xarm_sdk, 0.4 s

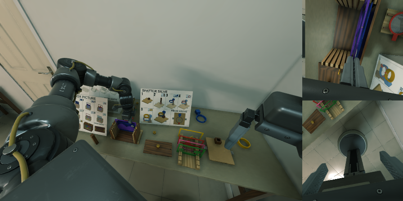R 309 -73 566, 0 0 -100, 0 -100 0, 110. L 443 460 162, 0 0 -100, 92 39 0, 1. Base. Head 36 40. Camera 119 49 778, 62 44 -65, 58 -81 0
right.set_servo_cartesian([308.7, -73.5, 566.4, 180.0, 0.0, -0.1])
right.set_gripper_position(850)
left.set_servo_cartesian([443.0, 460.0, 162.4, -179.9, -0.2, 113.1])
left.set_gripper_position(9)
base.move(0.0, 0.0, 0.0)
head.move(35.5, 40.2)

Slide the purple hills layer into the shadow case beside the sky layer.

right.set_servo_cartesian([308.6, -73.3, 567.2, 180.0, 0.0, -0.1])
left.set_servo_cartesian([442.7, 460.1, 132.4, -180.1, 0.0, 113.1])
left.set_gripper_position(2)
